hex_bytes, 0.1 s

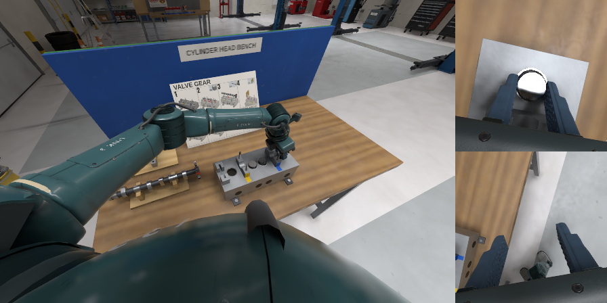R 472 178 190, 20 95 25, 76 1 -65, 58. L 213 458 395, 34 93 13, 36 0 -93, 32. Base. Head 10 49. Camera 567, 0 75 66, 100 0 0

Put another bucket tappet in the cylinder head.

80080080080080080077D7F9800811800800800FFF800800800800800
